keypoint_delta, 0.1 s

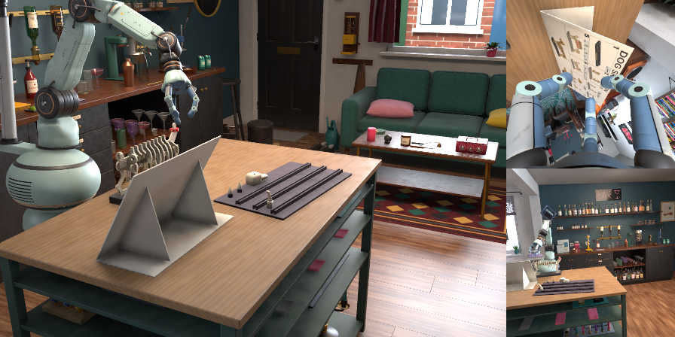R -226 366 1615, 21 78 -59, 45 -61 -65, 45, tips 0 -39 147, 23 13 146, -23 13 146. Base. Camera 683, 0 32 95, 100 0 0

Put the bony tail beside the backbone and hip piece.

R510502497515501502498490489t500500500i500499500m499500500
